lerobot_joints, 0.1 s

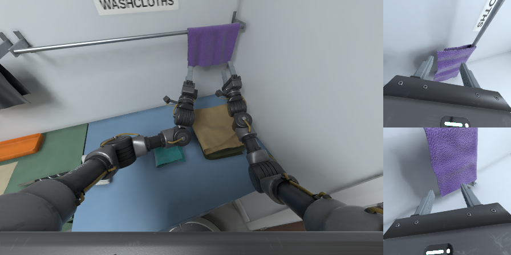R joints 35 3 -14 72 4 14 105, 788 -174 1064, 85 18 50, -47 -18 86, 64. L joints 53 4 -83 75 68 -22 -78, 714 12 1075, 90 -9 43, -44 -19 88, 65. Torso joints 713. Base. Head 0 50. Camera 126 0 1405, 64 0 -77, 0 -100 0
{"right_j1.pos": 34.9, "right_j2.pos": 2.7, "right_j3.pos": -14.0, "right_j4.pos": 72.1, "right_j5.pos": 3.6, "right_j6.pos": 14.1, "right_j7.pos": 105.1, "right_grip.pos": 58, "left_j1.pos": 52.8, "left_j2.pos": 4.0, "left_j3.pos": -82.5, "left_j4.pos": 75.1, "left_j5.pos": 68.3, "left_j6.pos": -21.9, "left_j7.pos": -78.4, "left_grip.pos": 59, "t1.pos": 713.5, "forward.pos": 0.0, "left.pos": 0.0, "turn_left.pos": 0.0, "pan.pos": 0.0, "tilt.pos": 50.3}

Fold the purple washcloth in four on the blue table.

{"right_j1.pos": 38.2, "right_j2.pos": 2.1, "right_j3.pos": -13.5, "right_j4.pos": 66.1, "right_j5.pos": 3.6, "right_j6.pos": 16.7, "right_j7.pos": 105.0, "right_grip.pos": 58, "left_j1.pos": 54.1, "left_j2.pos": 1.4, "left_j3.pos": -80.8, "left_j4.pos": 67.4, "left_j5.pos": 64.2, "left_j6.pos": -20.1, "left_j7.pos": -73.2, "left_grip.pos": 59, "t1.pos": 713.5, "forward.pos": 0.0, "left.pos": 0.0, "turn_left.pos": 0.0, "pan.pos": 0.1, "tilt.pos": 50.3}
